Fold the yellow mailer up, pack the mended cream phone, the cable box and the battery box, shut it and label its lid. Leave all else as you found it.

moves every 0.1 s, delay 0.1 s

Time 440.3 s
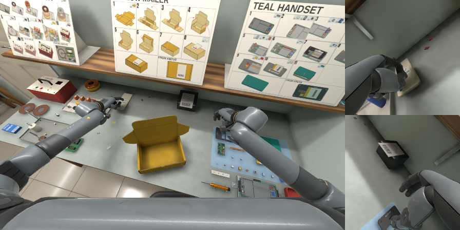C555 R560640333501600500486500599057t517510623i527584625m506584625r484583621e612598233 L411660379507596527476528407000t535423594i530390621m506460564r487463559e388592261 E500554

L496509506
hold
hold
hold
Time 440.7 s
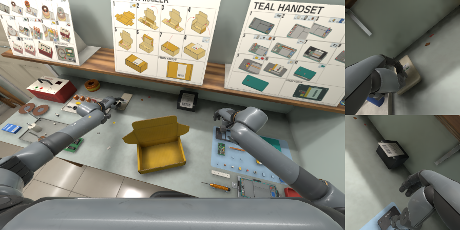C555 R560640333501600500486500599057t517510623i527584625m506584625r484583621e612598232 L410664382507596527476528407000t535423594i530390621m506460564r487463559e390592264 E500554

hold
hold
L500502500
L500505499
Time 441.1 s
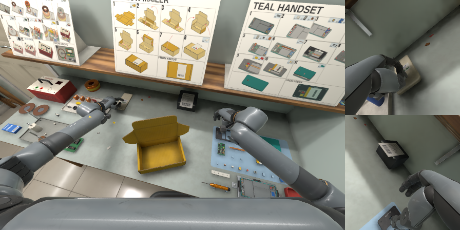C555 R560640333501600500486500599057t517510623i527584625m506584625r484583621e612598232 L410664382507596527476528407000t535423594i530390621m506460564r487463559e390592264 E500554

L500506499
L500506500
L500505500
L500505500
